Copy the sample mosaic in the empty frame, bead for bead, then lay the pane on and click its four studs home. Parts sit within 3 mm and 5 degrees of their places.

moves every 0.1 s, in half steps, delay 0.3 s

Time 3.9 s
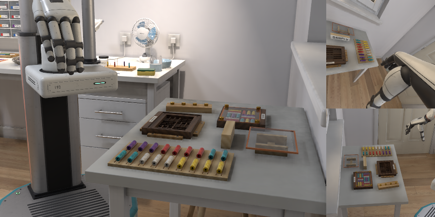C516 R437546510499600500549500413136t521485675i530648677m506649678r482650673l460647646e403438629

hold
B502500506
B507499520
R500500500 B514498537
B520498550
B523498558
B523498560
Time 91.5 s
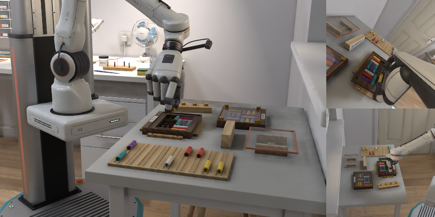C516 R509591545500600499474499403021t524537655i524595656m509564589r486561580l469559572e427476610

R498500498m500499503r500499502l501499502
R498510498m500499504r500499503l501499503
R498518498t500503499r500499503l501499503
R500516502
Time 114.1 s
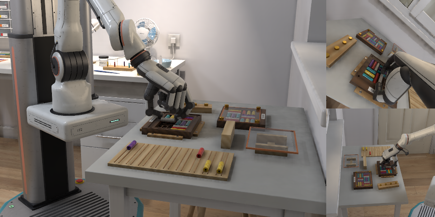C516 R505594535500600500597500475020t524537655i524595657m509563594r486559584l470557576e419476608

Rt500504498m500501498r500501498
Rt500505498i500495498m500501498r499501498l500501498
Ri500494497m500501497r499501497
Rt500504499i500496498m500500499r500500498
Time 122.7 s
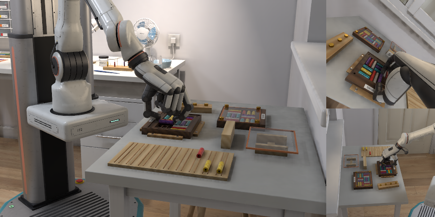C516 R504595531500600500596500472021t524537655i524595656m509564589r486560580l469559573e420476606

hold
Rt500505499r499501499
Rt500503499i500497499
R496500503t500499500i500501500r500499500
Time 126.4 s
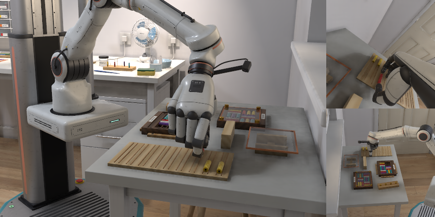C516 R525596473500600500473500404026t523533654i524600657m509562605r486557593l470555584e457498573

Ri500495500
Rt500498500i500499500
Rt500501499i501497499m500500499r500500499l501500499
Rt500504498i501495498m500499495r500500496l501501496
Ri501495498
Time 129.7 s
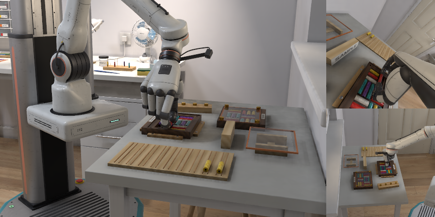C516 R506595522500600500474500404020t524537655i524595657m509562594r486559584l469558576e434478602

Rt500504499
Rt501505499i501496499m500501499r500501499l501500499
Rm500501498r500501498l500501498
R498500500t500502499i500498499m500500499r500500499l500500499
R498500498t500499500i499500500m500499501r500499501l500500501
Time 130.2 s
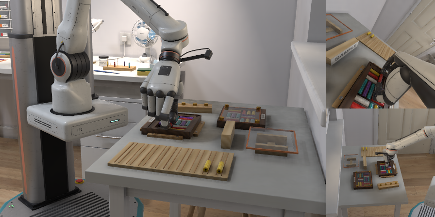C516 R506595522500600500474500404020t524537655i524595656m509562594r486559584l469558576e434478602

Rt499498500i499501500
R500496500i500503501
R501480496t499497500i499504501
R502462488i500504500m500500501r500500501l500499501
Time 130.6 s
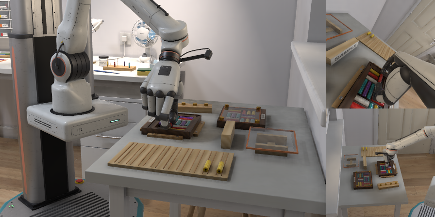C516 R506595522500600500474500404021t524536655i524594656m509563593r486559583l469558575e434479602

R510456458m500500506r500498504l501498504
R522462424m500500508r500497505l501498505
R527476403m500500508r500497505l501499506
R528490399m500500505r500500503l501499503
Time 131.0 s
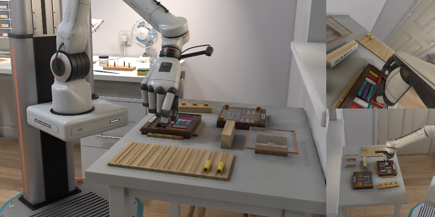C516 R507591520500600500474500404025t523534655i524598657m509562594r486559584l469558576e433478602

R528496399t500501500r500500503l500500503
R528498399m500500502l500500502
R528498397r500501502
R528500399r500501502
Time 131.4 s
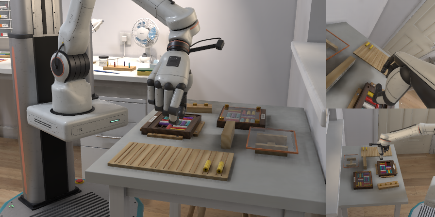C516 R512586501499600501474501404027t523533655i524599656m509562604r486556590l470555583e441482593

R528500401
R528502399
R526516401
R525532408
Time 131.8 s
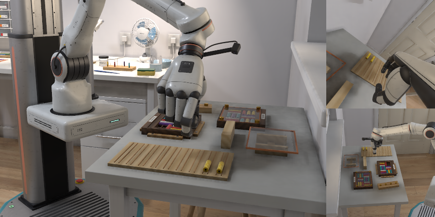C516 R519586479499600502474502404026t523534655i524599656m509562606r486557593l469555584e451492579

R518542439
R510546470495502497500
R503532492
hold
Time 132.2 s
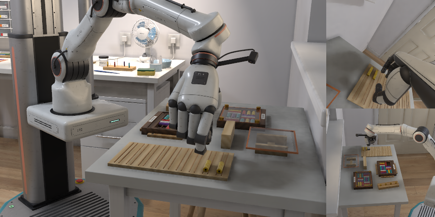C516 R526589457499600502473502404026t523534655i524599656m509562606r486557594l469555585e460508564

hold
hold
hold
hold
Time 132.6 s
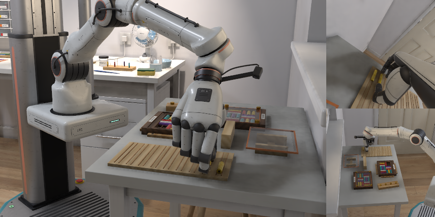C516 R527596453500600501473501404026t523534655i524599656m509562606r486557594l470555585e462512561

Rt501506500i500496500
Ri500495500
Ri500495500
Rt500498500i500499500
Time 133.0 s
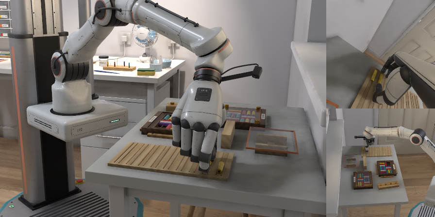C516 R527596453500600500473500404026t523534655i524599656m509562606r486557594l470555585e462512561

Rt500500499i500498499m500500499r500500499l501500499
Rt500502498i501497498m500500496r500500496l501501497
R498490502m500499495l501501496
R497470507t500504499i500496499m500500495r500500496l500500496
R493452523i500496499m500500495r499500496l500500497
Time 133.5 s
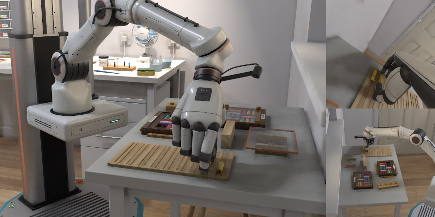C516 R527596453500600500473500404021t524537655i524595656m509562605r486557593l470555584e462512561

R482448555t500503500i500498500m500500496r499500496l500501497
R470460585t500503499i500497499m500500496r500501497l500501497
R465476598500498502500m500501496r500501497l500501497
R464490600t500504499i500496499r500501497l500501497
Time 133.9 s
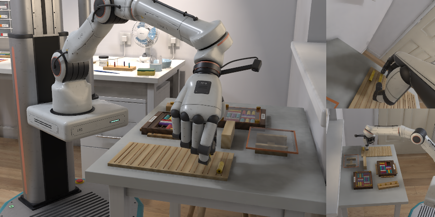C516 R526591455500600500472500404020t524537655i524595656m509562599r486557588l470556580e461509563

R464496602i501495499m500501497r500501497l501501497
R462500602t501505498i501495498m500501497r500501497
R464500602t501506498i501494498m500501497r500502498l500501498
R464500602m500501497r499502498
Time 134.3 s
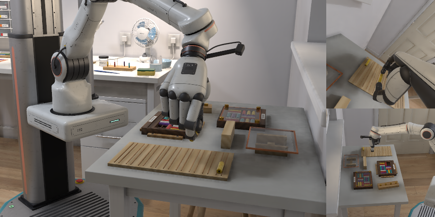C516 R519585475501600499473499404020t524537655i524595656m509563594r486558584l469558576e451492578

R462500604t500506498
R462502604r499502498
R464506602
R468514589504498501500
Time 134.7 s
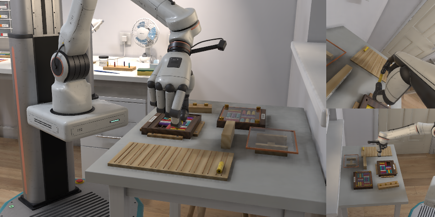C516 R511585497501600499473499404021t525537655i524595656m509564590r486560581l469559573e441482593

R478528560
R488532530
R495518511t500505498i501495498l501500499
R498504502i501496498
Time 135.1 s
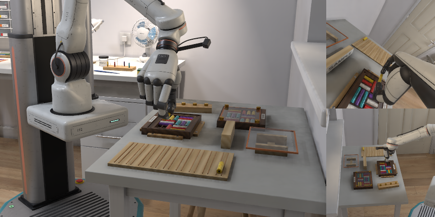C516 R504587519501600499474499403021t525537655i524595657m509564589r485561580l469559573e429477604

Rt499504499
Rt499502499i500498499m500499501r500500501l501500501
R498502500m500499503r500499503l501499503
R498514500m500499504r500499504
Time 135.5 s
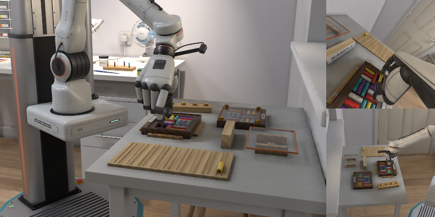C516 R502591523500600500474500403021t525537655i524595656m509564589r485561579l469559572e429477605

R496520501500502500500m500499504r500499503l501499503
R495512497
R497506496
R498506498
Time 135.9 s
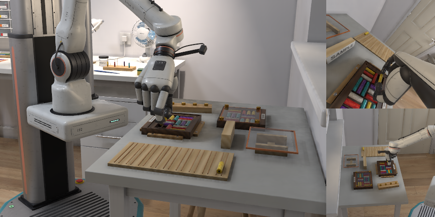C516 R502592523500600500474500403020t524537655i524595656m509563592r486560582l469558574e430477605

R498506500
hold
hold
Rt500502500i500499500
